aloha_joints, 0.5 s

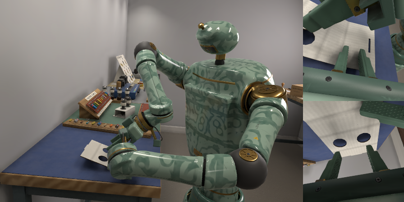R joints 129 -13 -125 94 -132 96 -74, 544 10 67, 66 -35 -67, 47 88 0, 54. L joints 79 35 -75 77 -79 93 -114, 503 77 17, -40 -75 -53, -88 47 0, 22. Torso joints 233. Base. Camera 778 732 421, -44 -86 -24, -90 44 8
[1.372, 0.610, -1.308, 1.349, -1.376, 1.617, -1.990, 0.20, 2.249, -0.227, -2.190, 1.640, -2.304, 1.682, -1.300, 0.49, 0.233, 0.000, 0.000, 0.000]

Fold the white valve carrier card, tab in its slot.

[1.368, 0.606, -1.321, 1.343, -1.395, 1.608, -1.986, 0.20, 2.164, 0.033, -2.029, 1.324, -1.918, 1.560, -1.879, 0.49, 0.232, 0.000, 0.000, 0.000]
